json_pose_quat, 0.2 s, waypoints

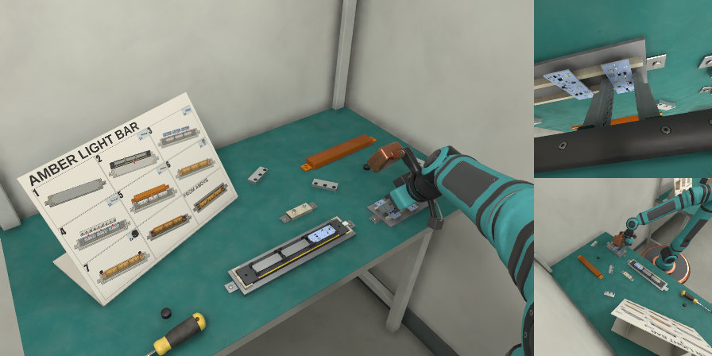R 447 -304 25, 54 -5 -84, 8 100 0, 25. Camera 26 399 732, 62 -47 -63, -61 -79 -1
{"arm": {"position": [0.447, -0.304, 0.025], "rotation": [0.282, 0.039, 0.958, -0.012], "gripper": 0.025}}

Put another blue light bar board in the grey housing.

{"arm": {"position": [0.447, -0.304, 0.028], "gripper": 0.000}}
